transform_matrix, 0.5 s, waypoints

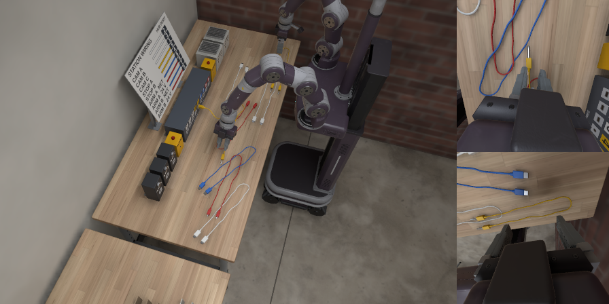R 299 -286 136, 0 0 -100, 0 -100 0, 94. L 426 392 72, 6 34 -94, 99 -14 1, 25. Base. Camera 128 1292 1551, 15 -50 -85, -96 -29 0
right matrix: 1.000 0.000 -0.002 0.299 0.000 -1.000 0.001 -0.286 -0.002 -0.001 -1.000 0.136; gripper: 0.094
left matrix: 0.132 0.990 0.057 0.426 0.931 -0.144 0.335 0.392 0.340 0.009 -0.940 0.072; gripper: 0.025
base: 0.000 0.000 0.000

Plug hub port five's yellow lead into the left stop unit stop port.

right matrix: 1.000 0.000 -0.001 0.299 0.000 -1.000 0.001 -0.286 -0.001 -0.001 -1.000 0.135
left matrix: -0.049 0.999 -0.013 0.418 0.937 0.051 0.345 0.403 0.345 0.004 -0.938 0.035
